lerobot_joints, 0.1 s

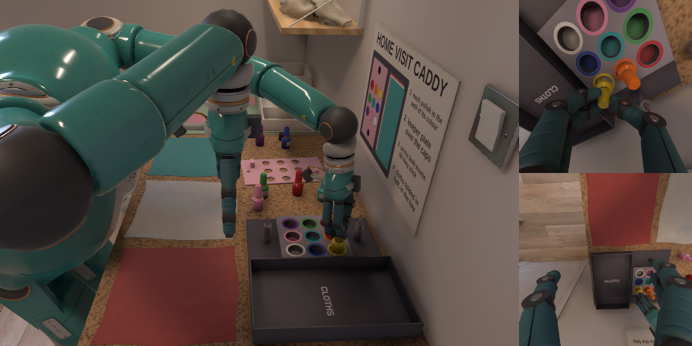R joints 99 91 -55 129 113 -98 -26, 353 -263 1051, 0 0 -100, 0 100 0, 126, tips 0 -75 146, 12 74 147, -12 74 147. L joints 107 9 -81 43 -91 74 108, 590 -112 859, 13 -8 -99, 62 78 2, 8, tips 0 13 145, 12 -14 147, -12 -10 147. Torso joints 442. Base. Camera 354 -786 1411, 7 85 -52, 100 -7 3
{"right_j1.pos": 99.2, "right_j2.pos": 91.2, "right_j3.pos": -55.2, "right_j4.pos": 128.9, "right_j5.pos": 113.5, "right_j6.pos": -97.6, "right_j7.pos": -25.5, "right_grip.pos": 100, "right_thumb_x.pos": 0.0, "right_thumb_y.pos": -74.9, "right_thumb_z.pos": 145.6, "right_index_x.pos": 11.5, "right_index_y.pos": 73.6, "right_index_z.pos": 146.7, "right_middle_x.pos": -11.5, "right_middle_y.pos": 73.6, "right_middle_z.pos": 146.7, "left_j1.pos": 107.1, "left_j2.pos": 8.9, "left_j3.pos": -81.3, "left_j4.pos": 42.8, "left_j5.pos": -91.1, "left_j6.pos": 74.2, "left_j7.pos": 108.2, "left_grip.pos": 6, "left_thumb_x.pos": 0.0, "left_thumb_y.pos": 12.6, "left_thumb_z.pos": 145.5, "left_index_x.pos": 11.5, "left_index_y.pos": -13.5, "left_index_z.pos": 146.5, "left_middle_x.pos": -11.5, "left_middle_y.pos": -10.5, "left_middle_z.pos": 147.1, "t1.pos": 442.2, "forward.pos": 0.0, "left.pos": 0.0, "turn_left.pos": 0.0}

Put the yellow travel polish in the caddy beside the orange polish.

{"right_j1.pos": 99.1, "right_j2.pos": 91.2, "right_j3.pos": -55.2, "right_j4.pos": 129.0, "right_j5.pos": 113.5, "right_j6.pos": -97.6, "right_j7.pos": -25.5, "right_grip.pos": 100, "right_thumb_x.pos": 0.0, "right_thumb_y.pos": -74.9, "right_thumb_z.pos": 145.6, "right_index_x.pos": 11.5, "right_index_y.pos": 73.6, "right_index_z.pos": 146.8, "right_middle_x.pos": -11.5, "right_middle_y.pos": 73.6, "right_middle_z.pos": 146.8, "left_j1.pos": 106.8, "left_j2.pos": 8.7, "left_j3.pos": -81.4, "left_j4.pos": 42.5, "left_j5.pos": -91.2, "left_j6.pos": 73.8, "left_j7.pos": 108.1, "left_grip.pos": 0, "left_thumb_x.pos": 0.0, "left_thumb_y.pos": 4.4, "left_thumb_z.pos": 142.2, "left_index_x.pos": 11.5, "left_index_y.pos": -8.3, "left_index_z.pos": 144.7, "left_middle_x.pos": -11.5, "left_middle_y.pos": -3.6, "left_middle_z.pos": 144.5, "t1.pos": 442.2, "forward.pos": -0.1, "left.pos": 0.1, "turn_left.pos": 0.0}
